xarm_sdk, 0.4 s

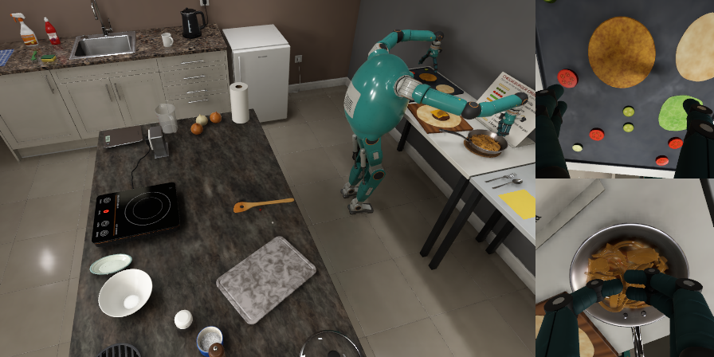R 551 -435 963, 1 1 -100, -41 -91 -1, 2, tips 0 -11 129, 12 7 130, -12 8 131. L 544 413 975, 0 0 -100, 22 -98 0, 126, tips 0 84 140, 12 -82 141, -12 -83 142. Base. Camera -1049 -1829 2151, 11 71 -69, 99 -16 0
right.set_servo_cartesian([551.0, -435.3, 963.1, -179.2, 0.0, -24.3])
right.set_gripper_position(10)
right.move_thumb(0.0, -10.9, 129.2)
right.move_index(11.5, 7.2, 130.3)
right.move_middle(-11.5, 8.3, 130.6)
left.set_servo_cartesian([544.5, 412.9, 974.5, 179.9, 0.0, 12.6])
left.set_gripper_position(850)
left.move_thumb(0.0, 83.8, 140.5)
left.move_index(11.5, -82.4, 141.3)
left.move_middle(-11.5, -82.6, 141.5)
base.move(0.0, 0.0, 0.0)

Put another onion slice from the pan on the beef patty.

right.set_servo_cartesian([523.1, -386.0, 966.2, -179.2, -0.1, -16.0])
right.set_gripper_position(4)
right.move_thumb(0.0, -10.9, 129.0)
right.move_index(11.5, 6.7, 130.2)
right.move_middle(-11.5, 7.8, 130.5)
left.set_servo_cartesian([544.6, 412.9, 974.6, 179.9, 0.0, 12.6])
left.move_thumb(0.0, 84.0, 140.3)
left.move_index(11.5, -82.7, 141.2)
left.move_middle(-11.5, -82.9, 141.4)
base.move(0.0, 0.1, 0.0)
